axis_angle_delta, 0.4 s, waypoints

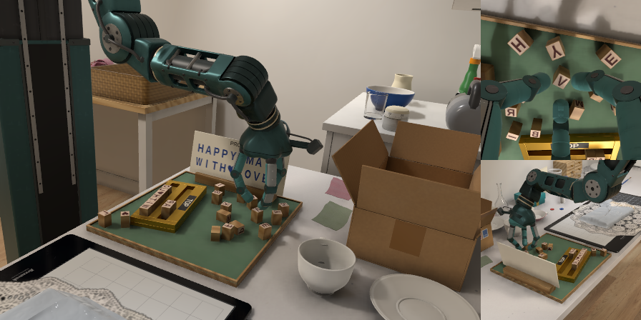R 504 135 61, 0 0 -100, -9 -100 0, 26, tips 0 -21 152, 19 11 152, -18 11 152. Base. Camera 923 -443 399, -60 72 -35, 75 65 8

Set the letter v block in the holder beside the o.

position: -0.2 0.6 -2.0; rotation: -0.15 -0.16 -0.98 0.5; gripper: 2.7; thumb: 0.0 0.1 0.0; index: -0.1 -0.1 0.0; middle: 0.0 0.0 0.0
base: 0.0 0.0 0.0
